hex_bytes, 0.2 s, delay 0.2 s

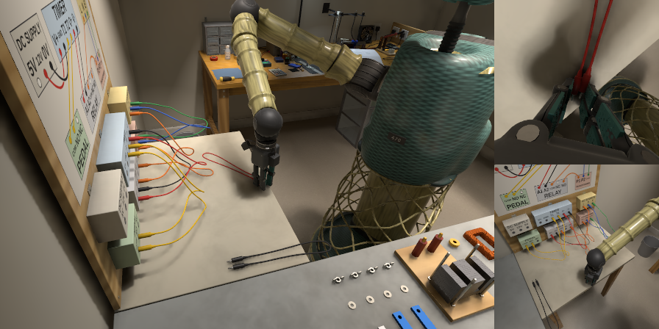R 72 653 766, 0 100 1, 70 0 71, 23. Base. Camera 676, 2 61 80, 100 -3 0

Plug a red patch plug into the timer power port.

6586C78178048149FDD2B800800800
